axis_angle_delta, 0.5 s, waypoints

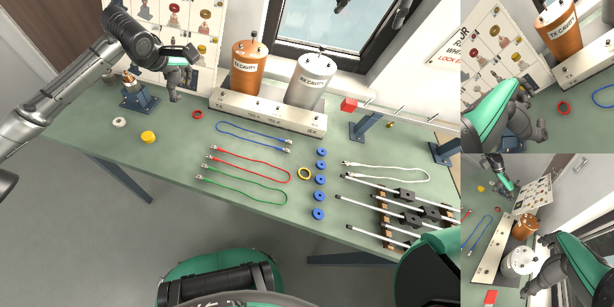R 562 -379 283, 1 1 -100, 70 71 1, 96, tips 15 -12 123, 21 106 124, 4 106 125, -13 107 122, -28 104 102. L 619 32 79, 0 -1 -100, -91 42 0, 31, tips 16 -16 108, 16 -79 109, 6 -44 74, -10 -40 66, -22 -39 59. Base. Camera 182 -15 419, 52 -13 -84, -17 -98 4

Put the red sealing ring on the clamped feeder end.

right position: 0.0 0.0 -0.1
left position: -1.4 -3.3 -4.5; rotation: 0.07 -0.01 1.00 5.5; gripper: 2.4; thumb: 0.0 -0.1 -0.1; index: 0.0 0.1 -0.2; middle: 0.0 0.0 0.0; ring: 0.0 0.0 0.0; little: 0.0 0.0 0.0
base: 0.0 0.0 0.0
